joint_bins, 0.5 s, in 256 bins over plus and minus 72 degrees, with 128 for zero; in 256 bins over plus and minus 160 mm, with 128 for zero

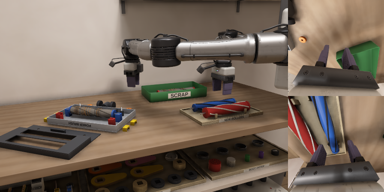R joints 89 0 -94 116 87 -87 56, 301 101 83, 0 0 -100, 86 -51 0, 62. L joints 88 32 -88 63 88 -90 -128, 671 268 98, 1 -1 -100, 36 -93 1, 39. Torso joints 246. Base. Camera -126 1090 352, 64 -72 -27, -75 -66 -3

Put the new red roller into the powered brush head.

128 112 128 137 128 127 150 167 129 128 128 128 128 127 128 106 124 128 128 128
